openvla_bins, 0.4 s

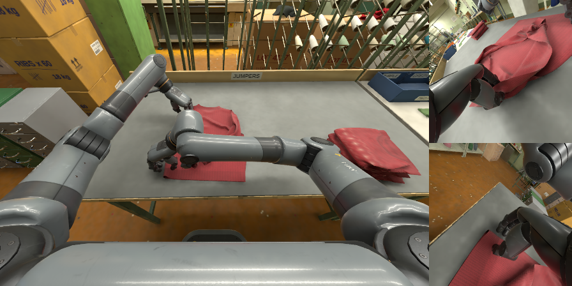R -175 88 516, -3 60 80, -100 0 -3, 29, tips 17 25 123, 26 70 124, 6 71 124, -15 69 121. L -144 -123 671, 1 61 79, -96 -21 18, 0, tips 18 -48 120, 25 -59 125, 6 -56 124, -13 -51 121. Base. Head 0 53. Camera 482, 0 -60 -80

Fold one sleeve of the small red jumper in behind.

131 128 128 128 128 128 47 128 136 126 127 122 127 128 124 127 128 124 128 128 128 128 128 128 128 0 128 128 128 128 128 128 128 128 128 128 128 128 128 128 128 128 128
